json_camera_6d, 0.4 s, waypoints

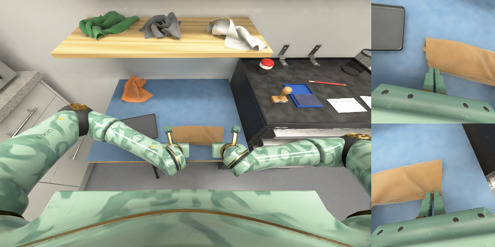R 155 96 566, 0 -5 100, 100 0 0, 7. L -43 95 567, 0 -6 100, 100 0 0, 2. Base. Head 0 58. Camera 1381, 0 -53 -85
{"right": {"position": [0.155, 0.096, 0.566], "rotation": [-0.005, -0.999, -0.053, 1.000, -0.005, 0.003], "gripper": 0.007}, "left": {"position": [-0.043, 0.095, 0.567], "rotation": [0.001, -0.998, -0.056, 1.000, 0.001, -0.003], "gripper": 0.002}, "base": [0.000, 0.000, 0.000], "head": [-0.001, 1.013]}

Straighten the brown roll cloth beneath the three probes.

{"right": {"position": [0.156, 0.101, 0.571], "rotation": [-0.004, -1.000, -0.029, 1.000, -0.004, 0.005], "gripper": 0.006}, "left": {"position": [-0.044, 0.101, 0.571], "rotation": [0.001, -0.999, -0.039, 1.000, 0.001, -0.003], "gripper": 0.005}, "base": [0.000, 0.000, 0.000], "head": [-0.001, 1.012]}
